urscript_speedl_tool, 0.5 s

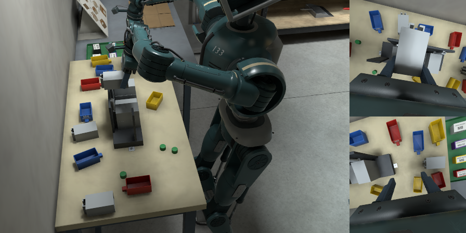R -205 792 1385, -25 97 -5, -18 0 98, 68. L -194 768 1062, -35 94 -5, -13 0 99, 56. Base. Camera 1875, 0 67 74, 100 0 0

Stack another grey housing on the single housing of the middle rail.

speedl(in_tool([0.000, 0.000, 0.000, 0.00, 0.00, 0.00]), a=5) # right
rq_move(96) # right
speedl(in_tool([-0.056, 0.086, 0.038, 0.02, -0.01, -0.07]), a=5) # left
rq_move(145) # left
set_base([0.000, 0.000, 0.000])
